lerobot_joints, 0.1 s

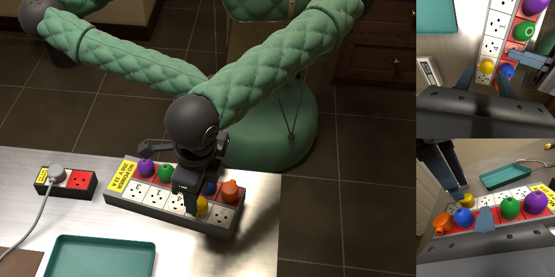R joints 87 51 -94 114 -166 84 93, 884 -290 53, 87 -35 -33, -38 -93 -1, 0. L joints 101 -14 -102 33 108 -91 115, 954 -269 94, 0 0 -100, -93 37 0, 50. Torso joints 448. Camera 1450 -251 836, -65 1 -76, 4 100 -2
{"right_j1.pos": 86.5, "right_j2.pos": 51.2, "right_j3.pos": -93.5, "right_j4.pos": 114.0, "right_j5.pos": -165.9, "right_j6.pos": 83.7, "right_j7.pos": 93.4, "right_grip.pos": 0, "left_j1.pos": 100.9, "left_j2.pos": -14.5, "left_j3.pos": -101.5, "left_j4.pos": 32.9, "left_j5.pos": 107.5, "left_j6.pos": -90.7, "left_j7.pos": 114.8, "left_grip.pos": 46, "t1.pos": 448.2}

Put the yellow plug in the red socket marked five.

{"right_j1.pos": 86.0, "right_j2.pos": 51.0, "right_j3.pos": -93.7, "right_j4.pos": 113.4, "right_j5.pos": -163.8, "right_j6.pos": 83.1, "right_j7.pos": 93.0, "right_grip.pos": 0, "left_j1.pos": 99.7, "left_j2.pos": -14.4, "left_j3.pos": -101.5, "left_j4.pos": 33.1, "left_j5.pos": 106.6, "left_j6.pos": -89.9, "left_j7.pos": 114.9, "left_grip.pos": 46, "t1.pos": 446.9}
